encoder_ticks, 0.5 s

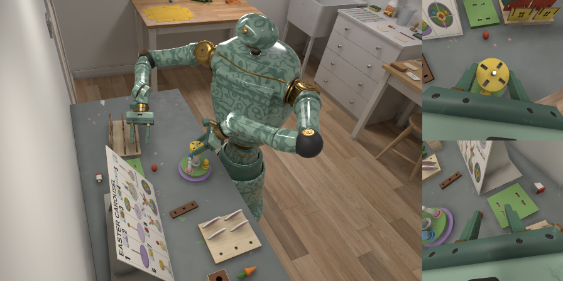R joints 49 67 -49 119 -128 50 -6, 531 -235 128, 58 49 -65, 64 -77 0, 48. L joints 106 29 -110 130 -147 53 45, 412 -27 143, 33 -58 -74, -87 -49 0, 58. Torso joints 281. Base. Camera 1162 489 1023, -63 -38 -68, -59 80 10
2601,2810,1496,3403,595,2618,1980,48,3257,2381,800,3526,373,2651,2565,58,281,0,0,2048

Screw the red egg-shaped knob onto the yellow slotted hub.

2715,2753,1427,3344,658,2780,1779,48,3285,2387,817,3536,417,2657,2551,78,281,0,0,2048
